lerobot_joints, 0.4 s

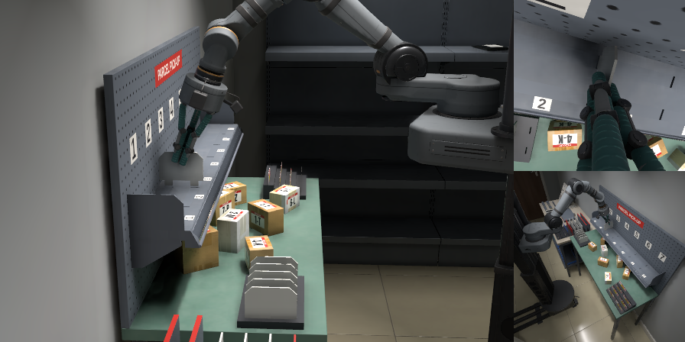R joints -7 -24 42 90 -16 33 -53, 667 275 273, 33 13 -94, 94 -16 31, 7. Torso joints 909. Camera -175 1602 706, 42 -86 -29, -90 -43 -1
{"j1.pos": -7.4, "j2.pos": -24.1, "j3.pos": 41.5, "j4.pos": 90.1, "j5.pos": -15.7, "j6.pos": 32.6, "j7.pos": -52.7, "grip.pos": 5, "t1.pos": 908.7}

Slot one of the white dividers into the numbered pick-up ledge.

{"j1.pos": -7.3, "j2.pos": -24.2, "j3.pos": 42.7, "j4.pos": 90.7, "j5.pos": -15.7, "j6.pos": 30.5, "j7.pos": -51.5, "grip.pos": 0, "t1.pos": 908.7}
